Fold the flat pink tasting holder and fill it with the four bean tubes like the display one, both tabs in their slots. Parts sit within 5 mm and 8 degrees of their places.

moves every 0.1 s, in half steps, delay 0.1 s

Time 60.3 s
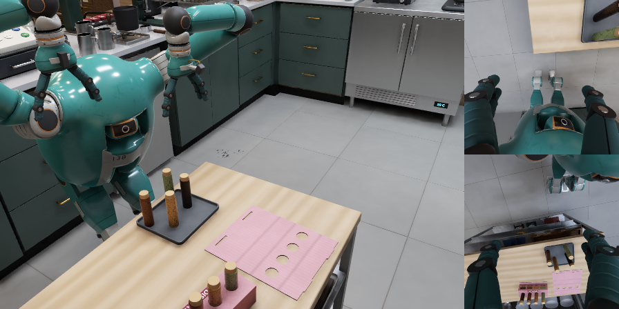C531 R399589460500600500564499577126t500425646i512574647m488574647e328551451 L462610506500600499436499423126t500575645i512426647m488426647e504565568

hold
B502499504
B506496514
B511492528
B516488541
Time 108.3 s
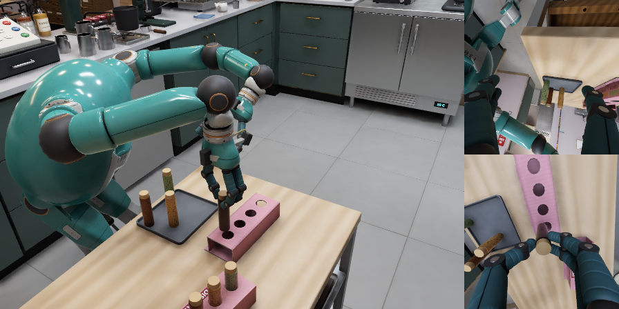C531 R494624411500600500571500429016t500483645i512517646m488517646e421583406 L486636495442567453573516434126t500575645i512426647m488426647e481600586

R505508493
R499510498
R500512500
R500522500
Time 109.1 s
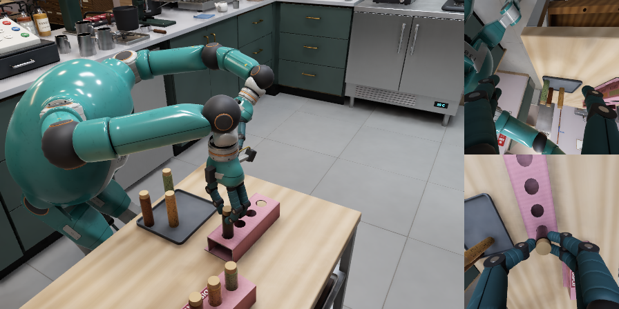C531 R495634410500600500571500430016t500483645i512517646m488517646e420586405 L486636495442567453573516434126t500575645i512426647m488426647e481600586

R500520500
hold
R500502500
hold
R500500500
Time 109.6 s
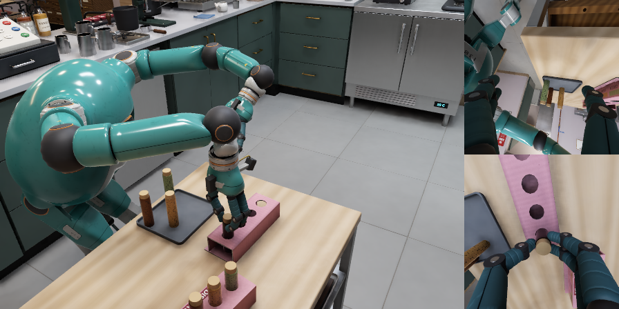C531 R495638410500600500571500430017t500483645i512517646m488517646e420588404 L486636495442567453573516434126t500575645i512426647m488426647e481600586

Rt500506498i500495499m500495499
Rt500502500i500498500m500498500
Rt500499500i500501500m500501500
Rt500498500i500502500m500502500
Rt500497500i500503500m500504500
Rt500496500i500504500m500504500
Rt500488500i500512500m500512500
Rt500488500m500511500
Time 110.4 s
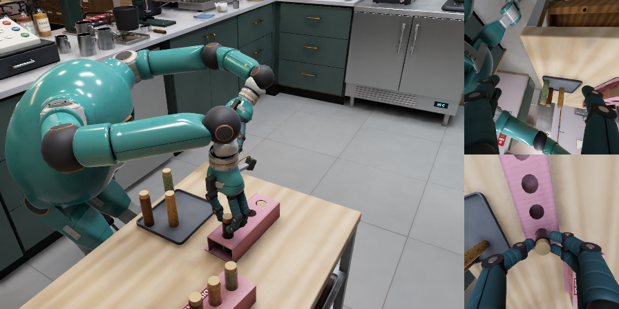C531 R495638410500600500571500430025t500478645i512521647m488521646e420588404 L486636495442567453573517434126t500575645i512426647m488426647e481600586

Rt500491500i500509500
Ri500504500m500504500
Rt500498500
hold
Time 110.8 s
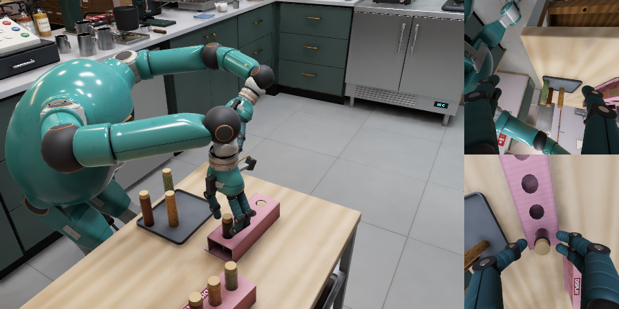C531 R495638410500600500571500430047t500467646i512532647m488531647e420588404 L486636495442567453573516434126t500575645i512426647m488426647e481600586

R500498500
R500488500
R498474501
R492460509
R482456521500498500500
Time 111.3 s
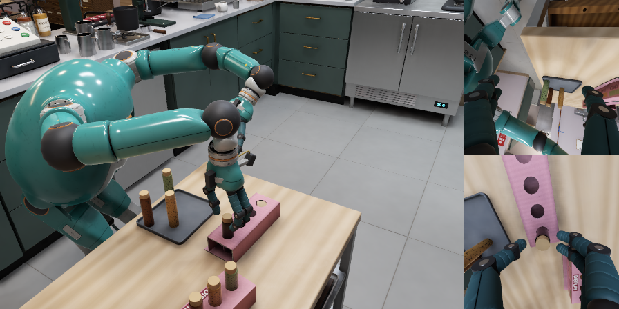C531 R494633411500600500571500430047t500467646i512532647m488532647e420586405 L486636495442567453573517434126t500575645i512426647m488426647e481600586

R465466542500496500500
R448480559500494500500e463488488
R437494571500492500500e456490486
R432500578501492502500e460494487
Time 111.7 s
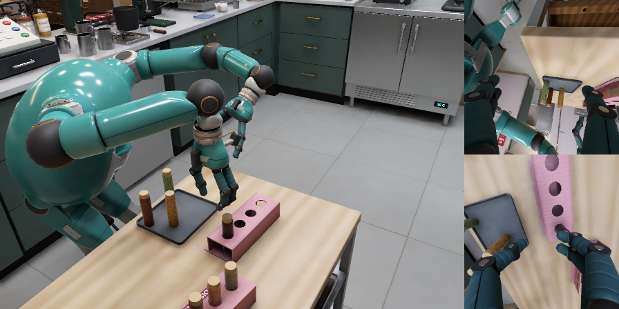C531 R484628423501600500574499433047t500467646i512532647m488532647e412584402 L486636495442567453573516434126t500575645i512426647m488426647e481599586

R431502579501492502500
R432502581501492502500
R432502581501492502500
R432500578501492502500
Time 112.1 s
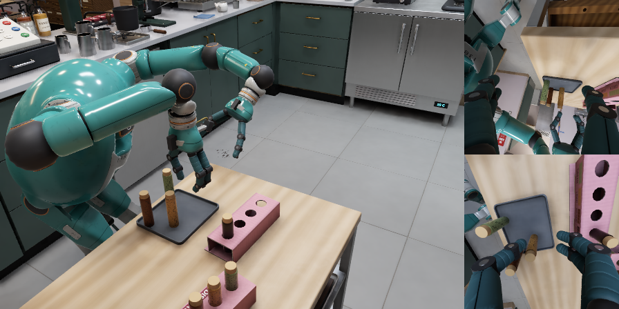C531 R468628440501600499578499438047t500467646i512532647m488532647e405583400 L486636495442567453573517434126t500575645i512426647m488426647e481599586

R435500575501492502500
R441502570501492502500
R457502551501494502500
R472500532501496502500
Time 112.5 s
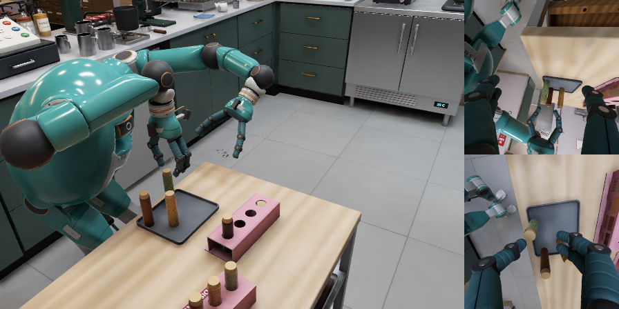C531 R455628454501600499581499442047t500467646i512532647m488532647e404582400 L486636495442567453573517434126t500575645i512426647m488426647e481599586

R486500517
hold
hold
hold
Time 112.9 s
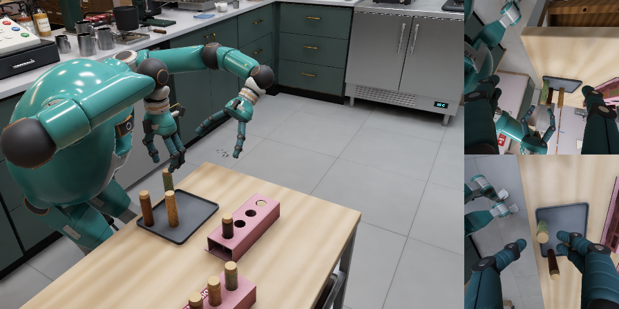C531 R454628456500600500582500443047t500467646i512532647m488532647e405582400 L486636495442567453573517434126t500575645i512426647m488426647e481599586

hold
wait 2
R502500499
hold
hold
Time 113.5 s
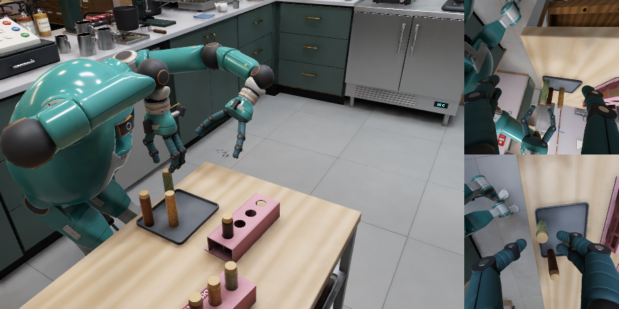C531 R454628456500600500582500443047t500467646i512532647m488532647e405582400 L486636495442567453573516434126t500575645i512426647m488426647e481599586

hold
R499512498t500508500i500492500m500492500
R499526498t500512500i500488500m500488500
R499536498t500512500i500488500m500488500
R500538500t500502500i500499500m500499500
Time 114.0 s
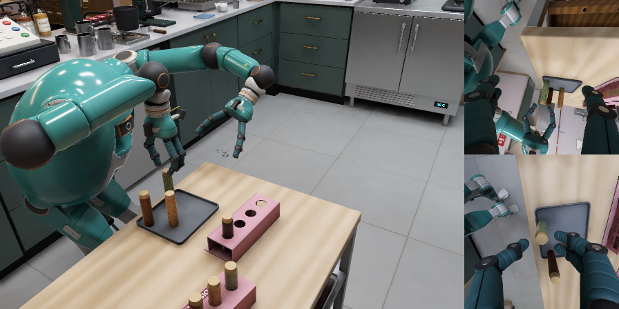C531 R454632456500600500582500443030t500476646i512523647m488523647e404583400 L486636495442567453573516434126t500575645i512426647m488426647e481599586

R500530500t500506498i500495499m500495499
R500516500t500503500i500498500m500498500
Rt500506499i500495499m500495499
Rt500510497i500492498m500492498
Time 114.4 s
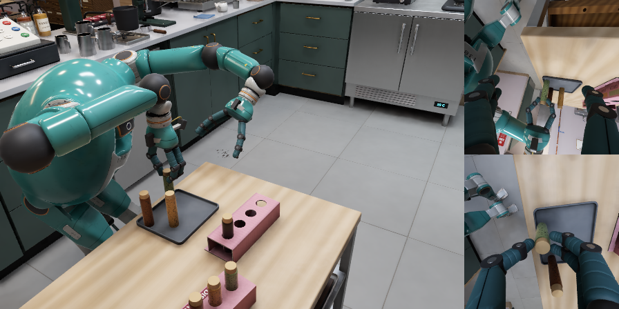C531 R454637456500600500582500443021t500481645i512519646m488519646e404584400 L486636495442567453573516434126t500575645i512426647m488426647e481599586

Rt500514494i500489496m500489496
R500498500t500512495i500489496
R500488500i500489496m500491497
R500474500
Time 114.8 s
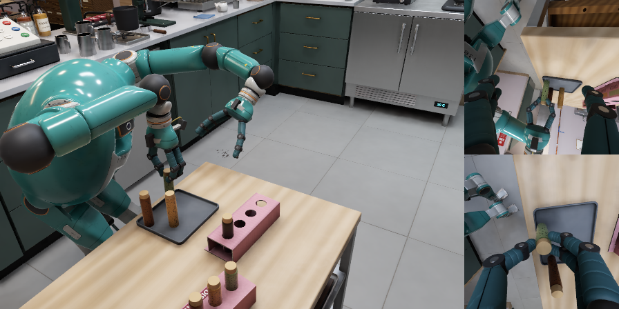C531 R454637456500600500582500443016t500484644i512518646m488516645e404584400 L486636495442567453573516434126t500575645i512426647m488426647e481599586

R506456500
R516442497e511482509
R535442491
R552450486
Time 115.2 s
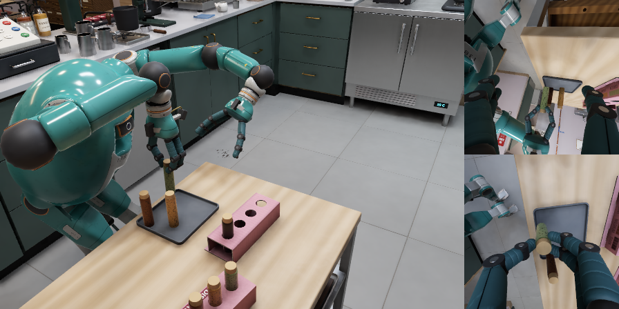C531 R456627455500600500582500443015t500484644i512517646m488516645e406581401 L486637495442567453573517434126t500575645i512426647m488426647e481600586

R572468482
R587484477
R594496476
R597502477e555496526
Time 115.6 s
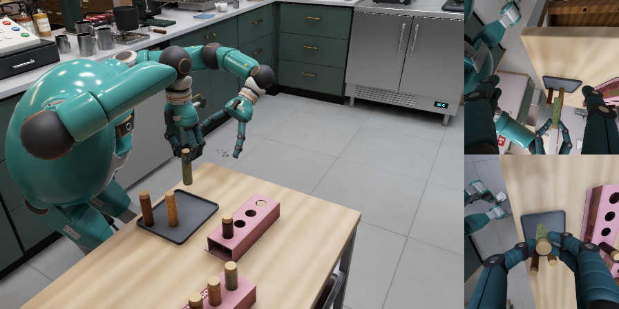C531 R470621452499600500582501443015t500484644i512517646m488516645e414580405 L486636495442567453573516434126t500575645i512426647m488426647e481600586

R595504475e556496531
R595502475e557498535
R594504476
R591504479
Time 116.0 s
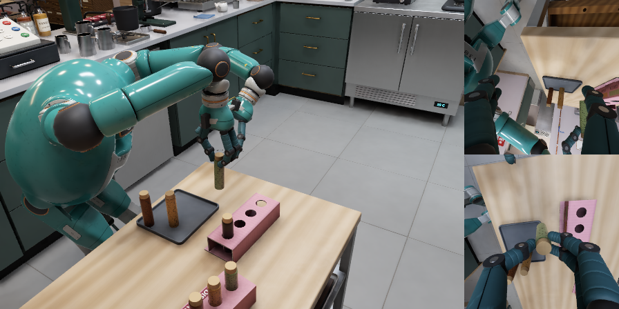C531 R494621446499600500582501443015t500484644i512517646m488516645e431580414 L486637495442567453573517434126t500575645i512426647m488426647e481600586

R579508481
R563512484
R540510489
R522508494
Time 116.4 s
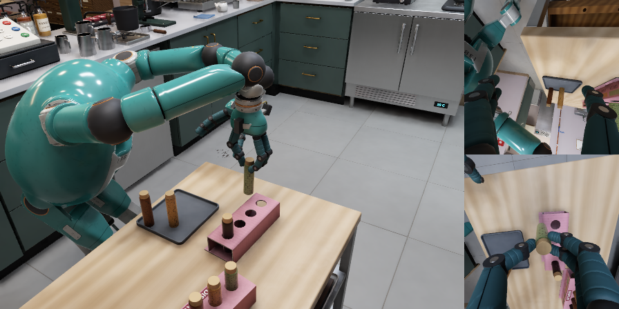C531 R510623443499600500582501443015t500484644i512517646m488516645e440582421 L486636495442567453573516434126t500575645i512426647m488426647e481600586

R509504498
hold
hold
hold
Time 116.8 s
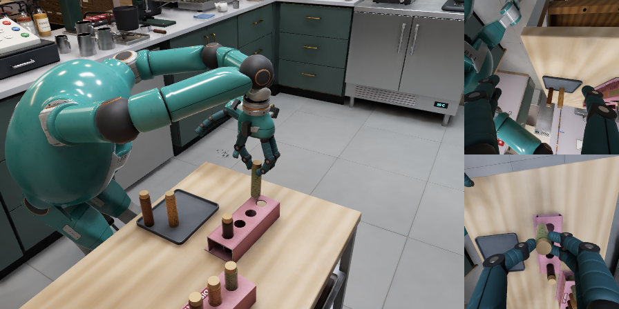C531 R512624442500600500582500443015t500484644i512517646m488516645e441582422 L486636495442567453573516434126t500575645i512426647m488426647e481600586

hold
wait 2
R512500484
R523500469
R519504476
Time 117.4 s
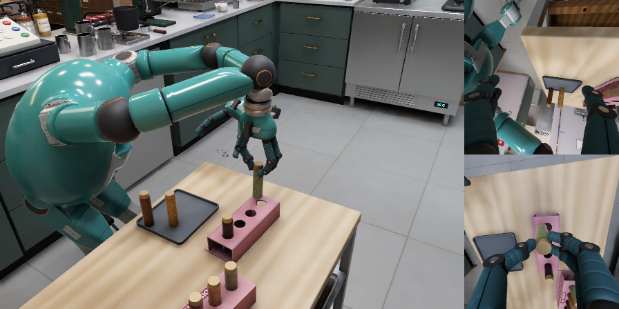C531 R514624439500600500582500443015t500484644i512517646m488516645e443582423 L486636495442567453573516434126t500575645i512426647m488426647e481600586

R506506492
R500508500
R500510500
R500520500
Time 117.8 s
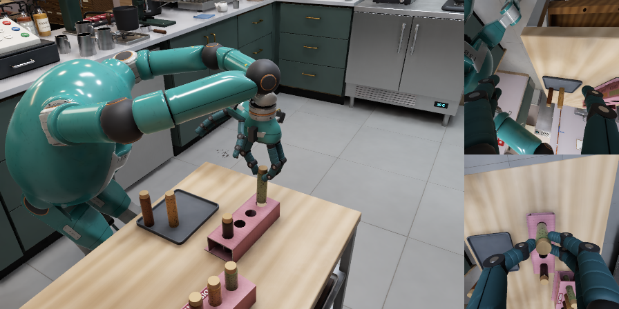C531 R515625438500600500582500443015t500484644i512517646m488516645e443583423 L486636495442567453573516434126t500575645i512426647m488426647e481600586

R500534500
R498546501
R498550501
R497538500
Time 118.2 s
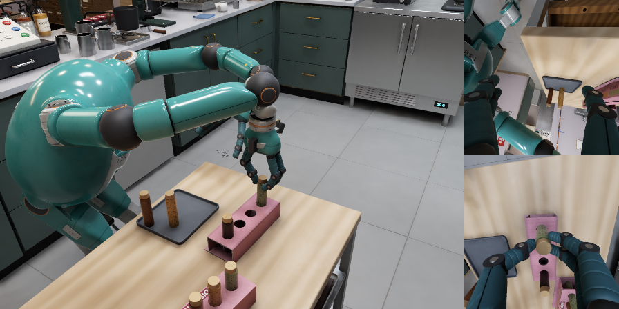C531 R515635438500600500582500443015t500484644i512517646m488516645e442587421 L486636495442567453573516434126t500575645i512426647m488426647e481600586

R500520500e497500497
R500508500
hold
hold
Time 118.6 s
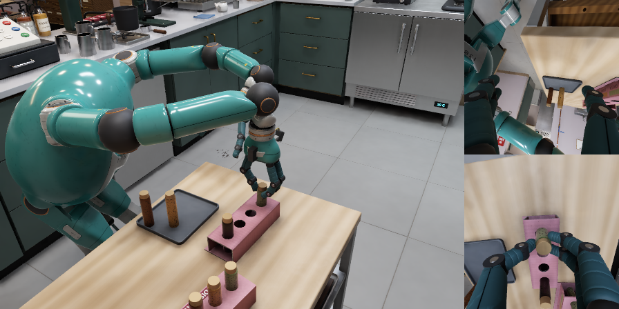C531 R515638438500600500582500443015t500484644i512517646m488516645e442587420 L486636495442567453573516434126t500575645i512426647m488426647e481599586

hold
Rt500508497i500492497m500494498
Rt500503499i500497499m500498499
Rt500499500i500501500m500501500
Rt500498500i500502500m500502500
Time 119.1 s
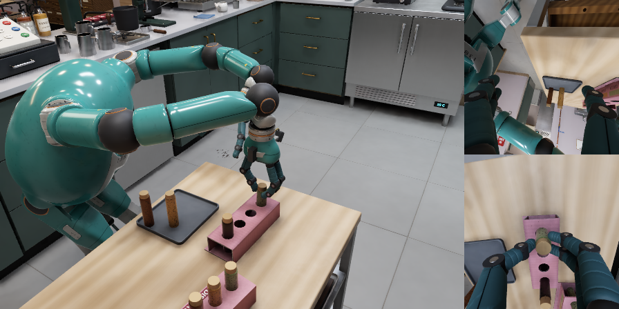C531 R515638438500600500582500443017t500483644i512518646m488517646e442587420 L486636495442567453573516434126t500575645i512426647m488426647e481599586

Rt500497500i500503500m500503500
Rt500496500i500504500m500504500
Rt500487500i500512500m500513500
Rt500488501m500512501
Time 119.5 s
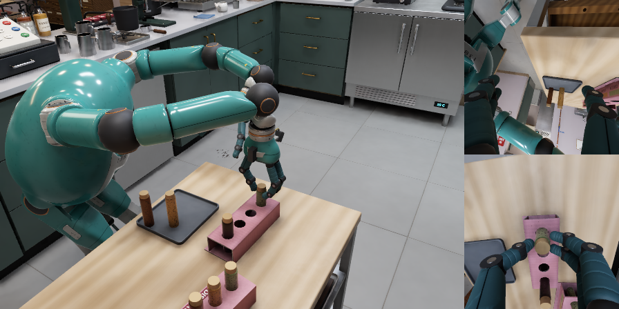C531 R515638438500600500582500443025t500479645i512522646m488521646e442587420 L486636495442567453573516434126t500575645i512426647m488426647e481599586

hold
hold
R500498500t500498500m500502500
R500488500
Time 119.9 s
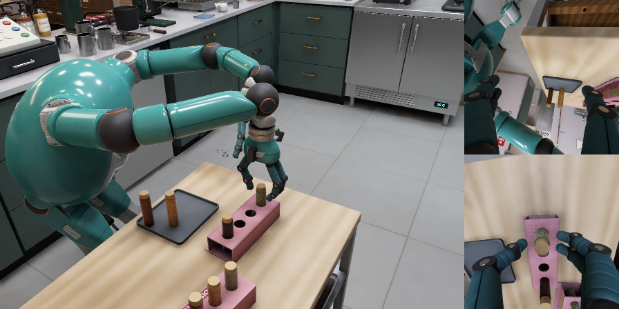C531 R515637438500600500582500443046t500468645i512532646m488531647e442587420 L486636495442567453573516434126t500575645i512426647m488426647e481599586

R498476501
R490464501
R479458497
R455466494
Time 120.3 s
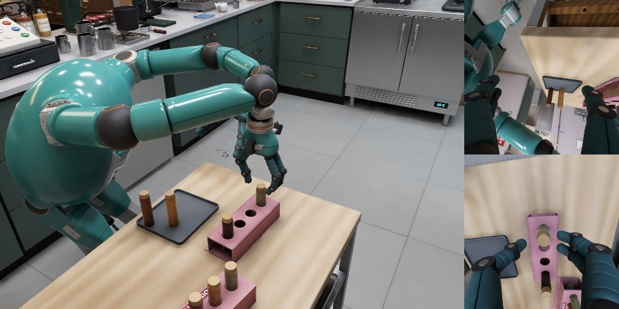C531 R513630438500600500582500443047t500467645i512532646m488532647e440584420 L486636495442567453573516434126t500575645i512426647m488426647e481599586

R434478491
R417490490
R407498491
R403502489
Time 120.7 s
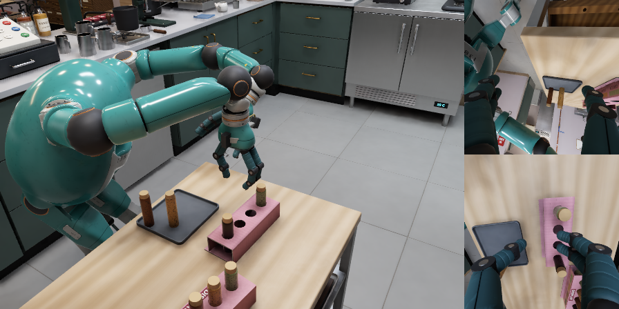C531 R495627436500600499582499443047t500467645i512532646m488532647e426583409 L486636495442567453573516434126t500575645i512426647m488426647e481600586

R404502488
R403504489
R404502491
R411502490
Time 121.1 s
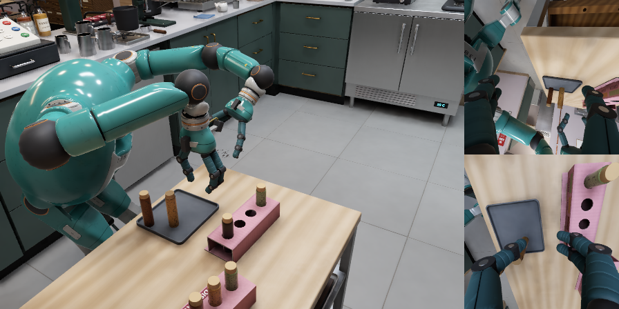C531 R476628433501600500582499443047t500467645i512532646m488532647e412584402 L486636495442567453573516434126t500575645i512426647m488426647e481600586

R420502490
R440502492
R462502496
R483500499
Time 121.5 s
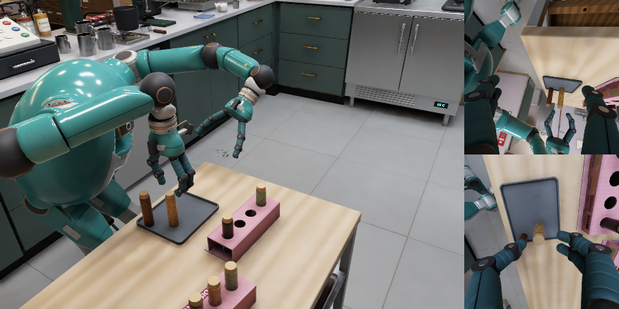C531 R460628431500600500582500443047t500467645i512532646m488532647e394586398 L486636495442567453573516434126t500575645i512426647m488426647e481600586

hold
R500500500
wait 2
R500512500t500508500i500492500m500492500
R500526500t500512500i500489500m500488500
